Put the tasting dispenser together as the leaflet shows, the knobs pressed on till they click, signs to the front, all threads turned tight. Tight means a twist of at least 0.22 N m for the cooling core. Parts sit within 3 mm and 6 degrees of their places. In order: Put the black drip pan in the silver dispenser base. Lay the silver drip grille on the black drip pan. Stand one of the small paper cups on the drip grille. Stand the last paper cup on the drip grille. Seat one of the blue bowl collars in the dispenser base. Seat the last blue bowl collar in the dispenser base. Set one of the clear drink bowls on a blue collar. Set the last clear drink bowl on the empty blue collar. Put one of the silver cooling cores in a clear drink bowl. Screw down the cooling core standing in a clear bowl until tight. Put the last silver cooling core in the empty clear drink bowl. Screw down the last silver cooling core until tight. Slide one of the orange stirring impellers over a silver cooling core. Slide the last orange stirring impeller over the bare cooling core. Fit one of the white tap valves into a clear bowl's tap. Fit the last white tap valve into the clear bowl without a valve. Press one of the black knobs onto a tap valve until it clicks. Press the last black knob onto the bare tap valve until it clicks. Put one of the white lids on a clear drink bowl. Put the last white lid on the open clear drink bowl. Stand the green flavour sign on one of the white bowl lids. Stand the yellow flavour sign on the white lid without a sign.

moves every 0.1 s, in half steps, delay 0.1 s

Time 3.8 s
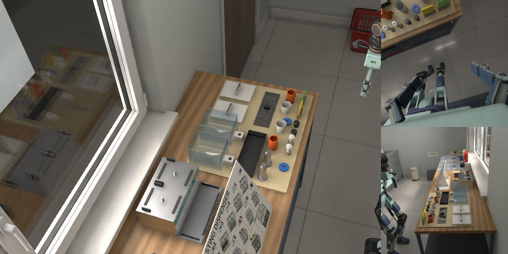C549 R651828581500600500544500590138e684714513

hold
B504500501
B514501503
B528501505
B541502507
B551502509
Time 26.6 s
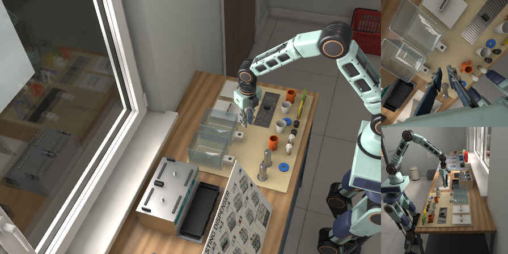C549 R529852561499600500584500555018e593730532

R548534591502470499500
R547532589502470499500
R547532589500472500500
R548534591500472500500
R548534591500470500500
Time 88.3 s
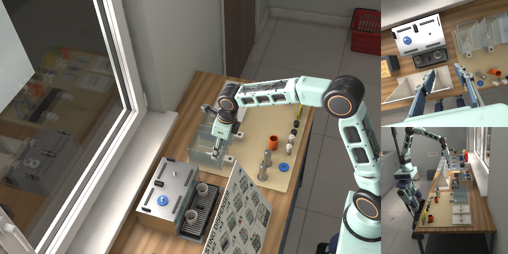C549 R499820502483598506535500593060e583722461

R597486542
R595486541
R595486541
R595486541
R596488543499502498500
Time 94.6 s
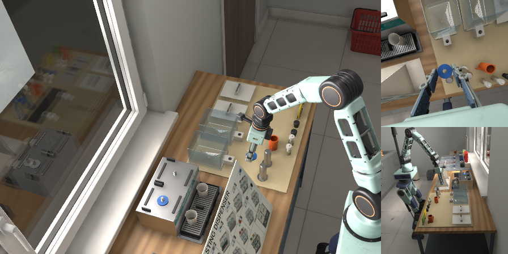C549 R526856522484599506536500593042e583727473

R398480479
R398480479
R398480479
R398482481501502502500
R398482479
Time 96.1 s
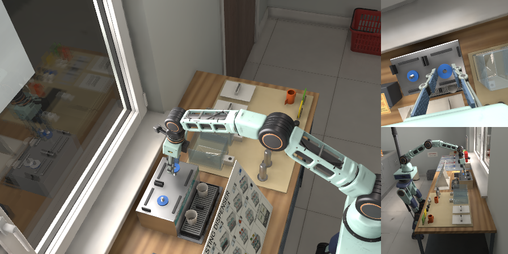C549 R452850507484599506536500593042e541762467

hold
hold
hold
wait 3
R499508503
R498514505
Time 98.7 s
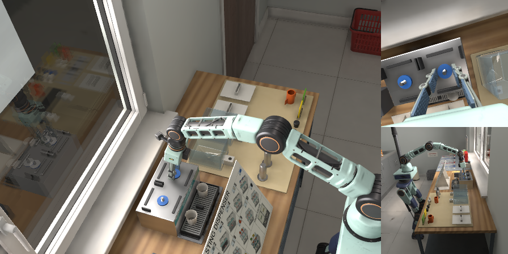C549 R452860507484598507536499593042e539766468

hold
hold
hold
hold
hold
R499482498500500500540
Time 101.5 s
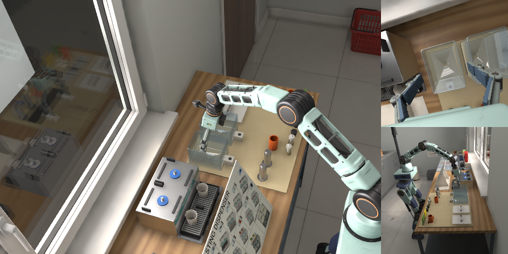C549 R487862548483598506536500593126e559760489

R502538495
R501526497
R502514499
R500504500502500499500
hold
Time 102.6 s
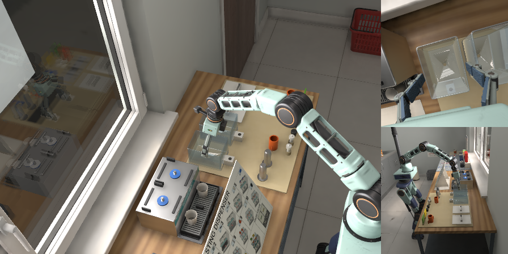C549 R488869547484598507536499593113e557763489

R500500500500500500490
R500500500500500500490
R500500500500500500490
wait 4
R500476500
R500450500
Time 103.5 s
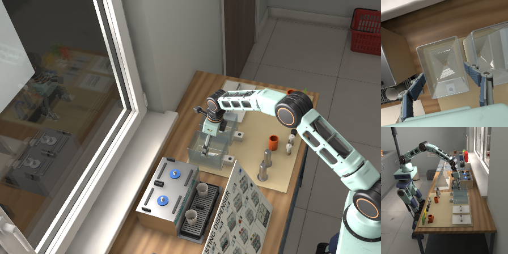C549 R488869547484598507536500593109e557762489

R498418501
R500400500
R497392499
R495392493
R484402474
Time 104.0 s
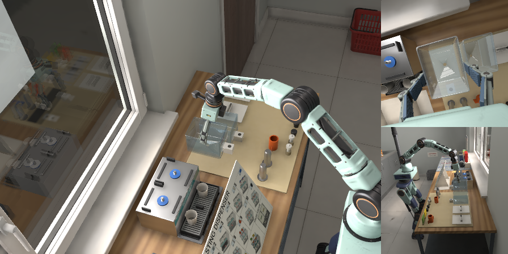C549 R487845547484598507536499593109e561753486

R469414454
R455440432
R446466416
R443482408
R443486408498500501500
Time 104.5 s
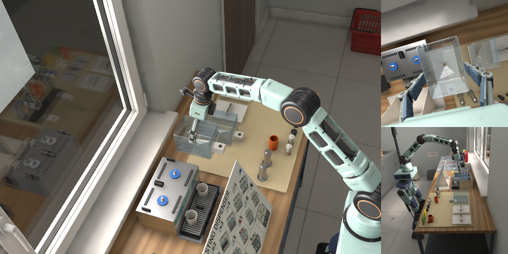C549 R477829530484598507536499593109e559746476

R442486409
R442488409
R444488410
R444488410
R443486408
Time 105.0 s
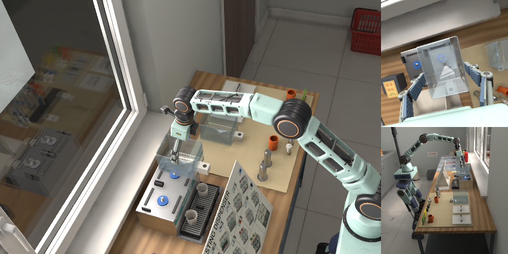C549 R461825505484599506537500593109e551745465

R443488408
R443488408
R446492414
R456516431
R473542459
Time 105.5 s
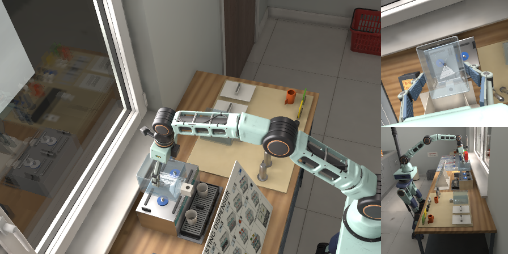C549 R445823480484599506537500593109e542752453

R488544481
R499534496498498501500
R502516499
hold
hold
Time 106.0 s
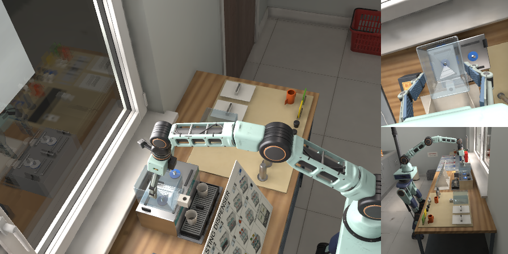C549 R443833476484599505536501593109e539755452

hold
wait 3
R502504499503502501500
R503510501
R502510499
R502506499
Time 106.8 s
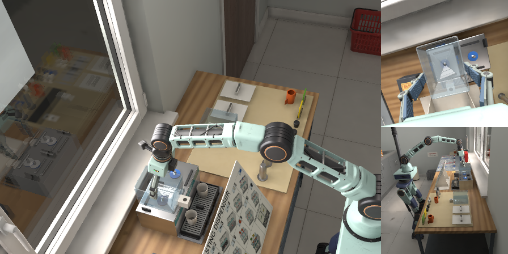C549 R443834477483598507537500593109e539755451

R502506499
R500506500
hold
hold
R502496499502500499500
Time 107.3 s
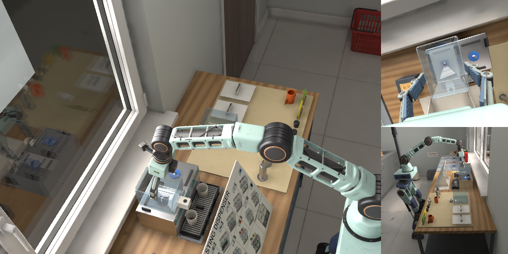C549 R443837477483598507537500593109e539755451

hold
hold
hold
R501506502
R500514500
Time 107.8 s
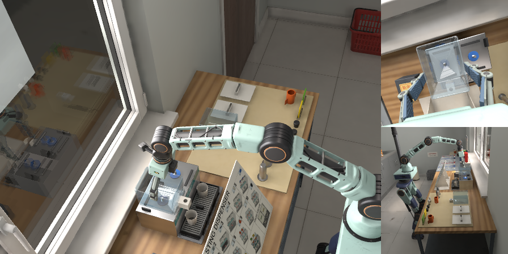C549 R443836476484598507536499593109e539755451

R503516501
R503510501
hold
hold
hold
R501504502500502500510
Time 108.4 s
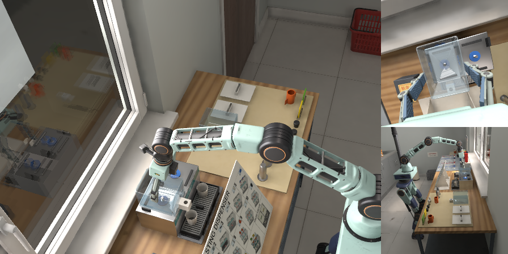C549 R443839476483598507536500593109e539756451

R501504502500502500505
R500502500
hold
hold
hold
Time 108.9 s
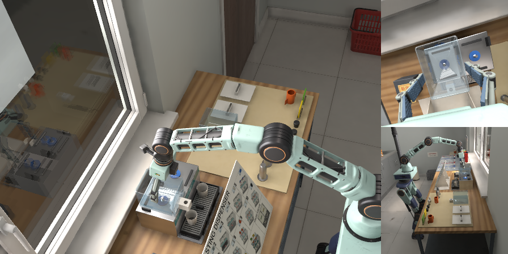C549 R443840477484598507537500593114e539756451

R500484500500500500511
R500466500
R501452502
R505450509
R521464537
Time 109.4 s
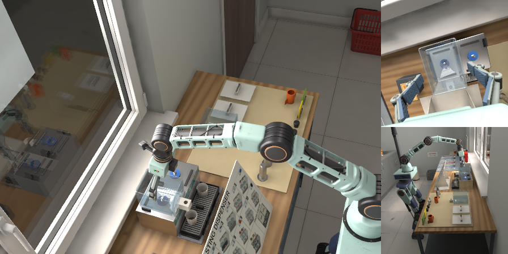C549 R443833477483598507537500593125e539754451

R539486569
R548502586
R551508588
R549510584
R552510585
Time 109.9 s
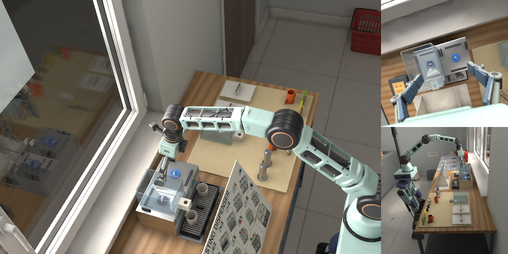C549 R453829494483598507537500593125e546748459

R550510586
R549508582
R538508565
R527506548
R514504525
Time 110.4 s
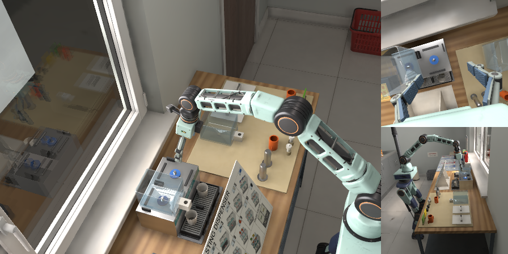C549 R466832516483598507537500593125e553747469

hold
hold
R500500500
hold
B500498500
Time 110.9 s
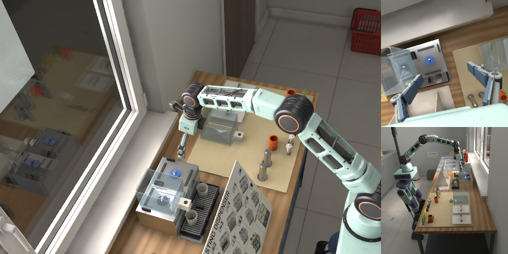C549 R468832519483598507537500593125e554747470

B500492500
B500484500
B500476500
B500472500
B500471500
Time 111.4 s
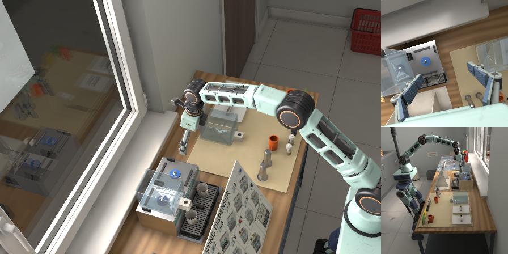C549 R470832525484598507537499593125e556747476

B500473499
B500478499
B500485500
hold
hold
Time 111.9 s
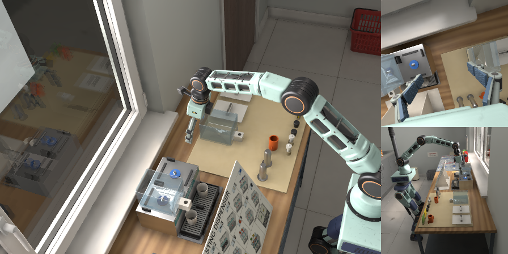C549 R475832538483598507537500593125e561747489

hold
hold
hold
hold
hold
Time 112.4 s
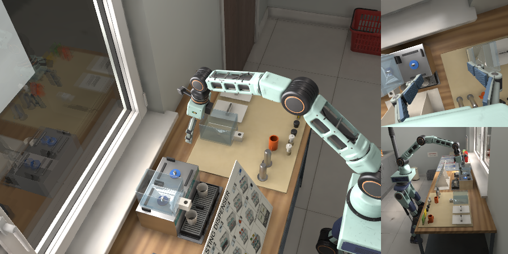C549 R475832538484598507537500593125e560747488

R514504525
R531506552
R544508575
R550510586
R554512591
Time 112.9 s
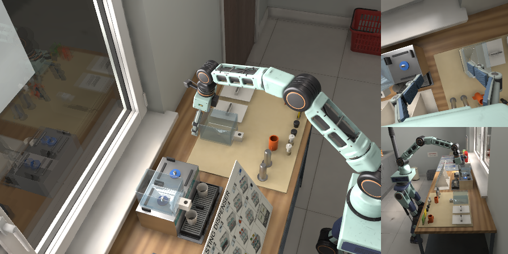C549 R482834550483598507537500593125e563748493

R553514589
R553516589
R551524588
R544546575500502500500
R535570557
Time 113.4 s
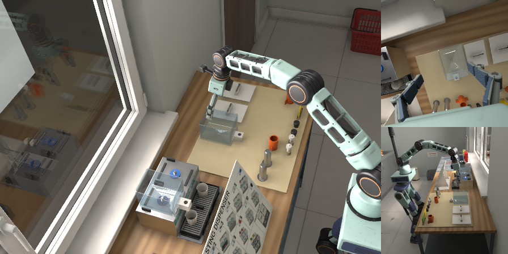C549 R497839574483598507537500593125e568755506

R519584533500500500500
R508586514
R501570504
R500544500
R500522500
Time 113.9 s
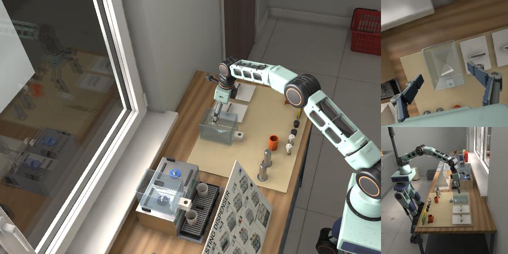C549 R501860581484598506537501593125e568766513

hold
hold
hold
hold
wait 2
R497520499
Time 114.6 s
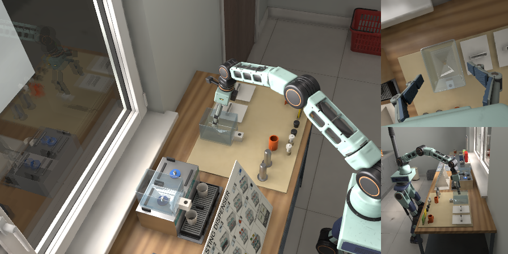C549 R501861581484598506537500593125e568767513

R497538497
R497540499
R500528500
R500512500
hold
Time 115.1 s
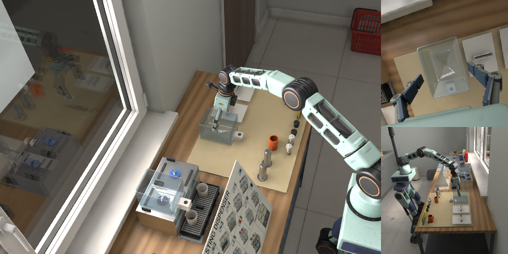C549 R500869580484598506537500593125e567771514

hold
R500500500499500498460
R500502500499500498460
R500502500500500500460
R502500499500500500460
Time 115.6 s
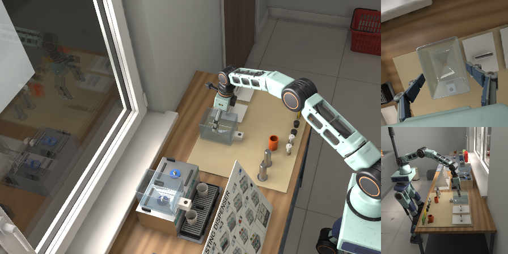C549 R500869580484599506537500593112e567772514

R500500500500500500460
R500500500500500500490
R500500500500500500490
R500500500500500500490
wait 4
R500478500
R500452500
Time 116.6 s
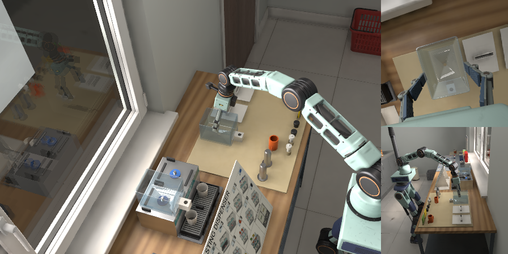C549 R500869580484599506537500593109e567772514

R497422497
R493408488
R477416464
R464432439
R453448422
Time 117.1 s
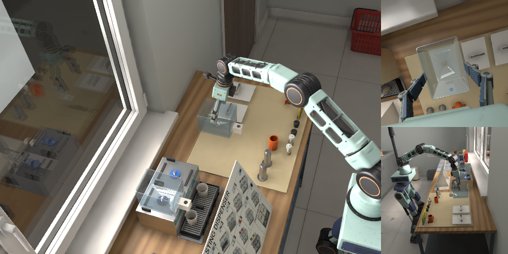C549 R498851577484599506537500593109e568762510

R449456417500498500500
R449462417
R449462417
R451460416
R450460414
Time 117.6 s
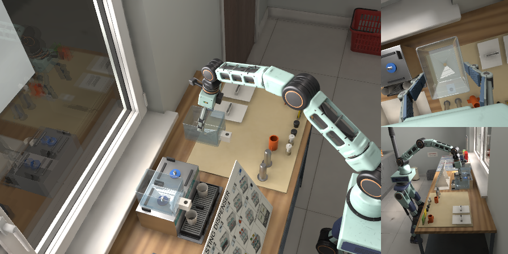C549 R484839554484599506537500593109e563752497

R449462417
R447460418
R451462416
R448460415501500502500
R449460417
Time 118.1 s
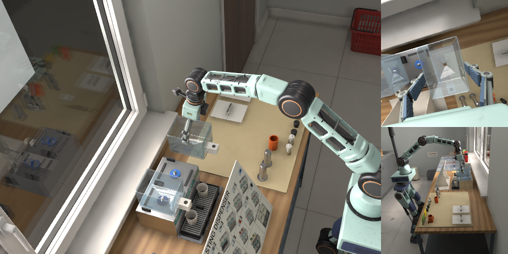C549 R470829531484599506537500593109e557748485

R449464419
R449474419500498500500
R453490424
R470526449
R490558480
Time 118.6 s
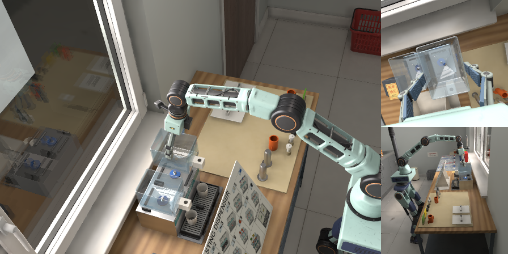C549 R456821509484599507536499593109e550752475

R500558500
R501536502
R502516499
R502504499
hold
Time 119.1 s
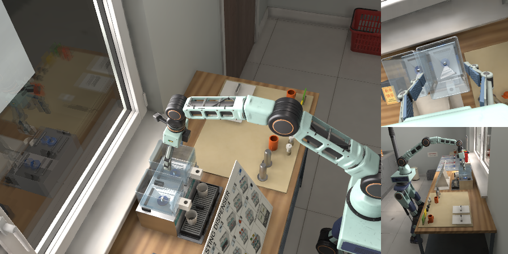C549 R454833506484599507536499593109e548754474

hold
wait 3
R500500500499500503500
R498504501500500504500
R501506502
R500506500
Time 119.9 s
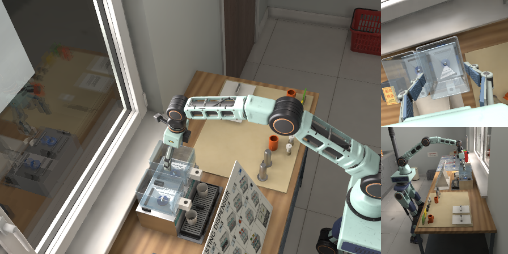C549 R454834506482598506536500593109e549753474

R500508500
R500508500
hold
hold
hold
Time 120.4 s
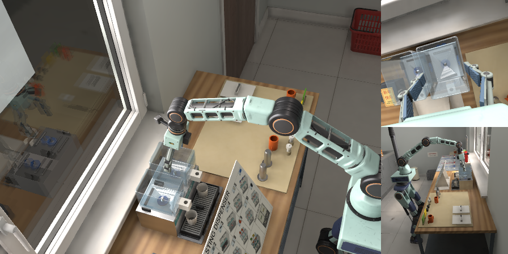C549 R454836506482598506536500593109e549753474

R500506500
R502514499
R500514500
R500506500
R500502500
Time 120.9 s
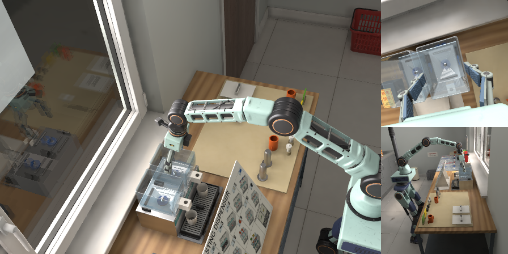C549 R454839506482598507536500593109e548754474

hold
hold
R502504499500500500510
R502504499500500500505
R500502500
hold
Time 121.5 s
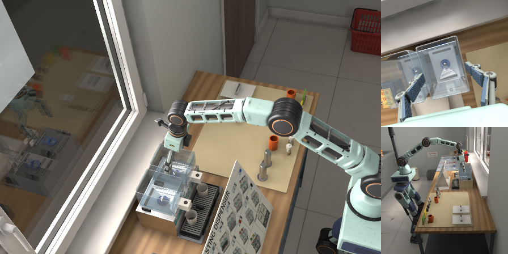C549 R454840506483598506536500593119e548754475

hold
hold
hold
R501500502
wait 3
R500482500
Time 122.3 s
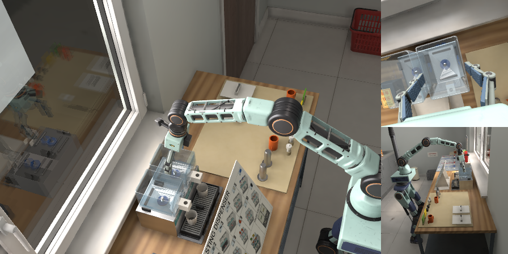C549 R454840506482598507536500593114e548754475

R500464500
R500446500
R507440502
R537454512
R571478524
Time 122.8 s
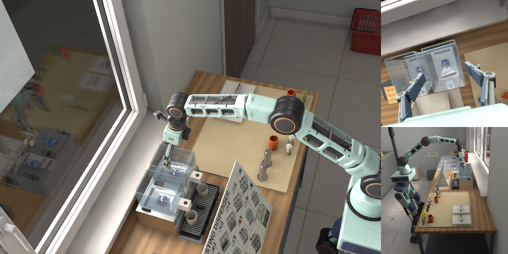C549 R455829507482598507536500593114e550751474

R591504531
R598524531
R597534529
R599534528
R600534530
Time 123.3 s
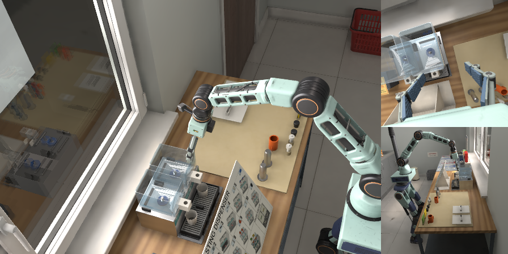C549 R478831514482598507536500593114e567734476

R598534531
R598536531
R597534529
R597534529
R600534532499500496500
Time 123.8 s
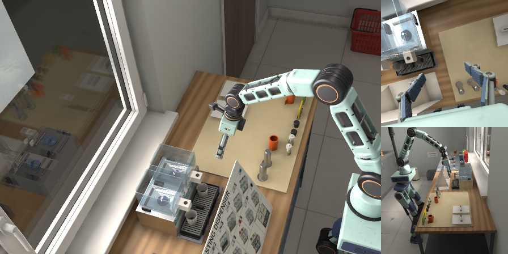C549 R505841522482598507536500593114e581725478

R600534532
R600534530
R597534529
R595536530
R588544528
